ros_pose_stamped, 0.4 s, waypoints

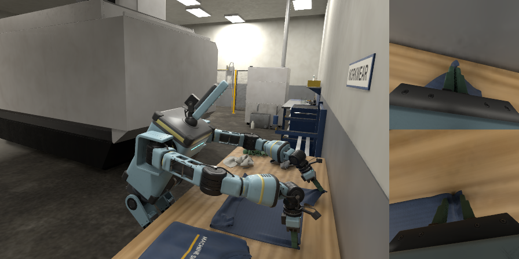R 705 -235 816, 14 -1 -99, 0 -100 1, 29. L 808 241 866, 64 0 -77, 0 -100 0, 3. Base. Camera 691 -1205 1449, -40 89 -20, 91 41 2
right_pose: {position: {x: 0.7050, y: -0.2345, z: 0.8155}, orientation: {x: 0.997, y: 0.001, z: 0.072, w: 0.004}}
right_gripper: {position: 0.0285}
left_pose: {position: {x: 0.8084, y: 0.2406, z: 0.8662}, orientation: {x: -0.940, y: 0.000, z: -0.342, w: 0.002}}
left_gripper: {position: 0.0033}
base: {forward: 0.0000, left: 0.0000, turn_left: 0.000}

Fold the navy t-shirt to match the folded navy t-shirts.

right_pose: {position: {x: 0.7044, y: -0.2327, z: 0.8105}, orientation: {x: 0.997, y: 0.001, z: 0.073, w: 0.004}}
right_gripper: {position: 0.0178}
left_pose: {position: {x: 0.8091, y: 0.2406, z: 0.8657}, orientation: {x: -0.940, y: -0.001, z: -0.342, w: 0.002}}
left_gripper: {position: 0.0000}
base: {forward: -0.0001, left: 0.0000, turn_left: 0.000}
